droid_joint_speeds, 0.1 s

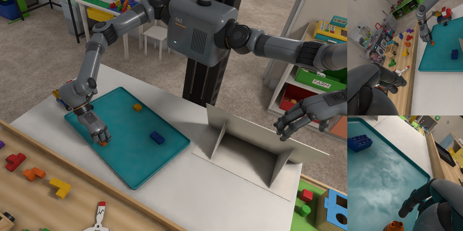R joints 65 36 -60 66 104 -61 -54, 657 -50 804, 0 3 -100, 9 99 3, 22, tips 17 20 124, 26 72 125, 6 44 75, -13 40 67. L joints 41 99 -7 68 122 -104 -51, 462 560 1161, -1 0 -100, -62 78 0, 96, tips 17 13 122, 29 -106 123, 6 -107 125, -18 -107 121. Torso joints 579. Base. Camera 1008 502 1607, -59 -36 -72, -59 80 8

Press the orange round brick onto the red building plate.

[-0.04, -0.09, 0.01, -0.14, -0.01, 0.01, -0.11, 0.77, 0.000, 0.000, 0.000, 0.000, 0.000, 0.000, 0.000, 0.000, 0.000, 0.000, 0.000, 0.000, 0.01, -0.01, 0.00, 0.00, -0.01, 0.00, 0.00, 0.00, 0.000, 0.000, 0.000, 0.000, 0.000, 0.000, 0.000, 0.000, 0.000, 0.000, 0.000, 0.000, 0.000, 0.000, 0.000, 0.00]
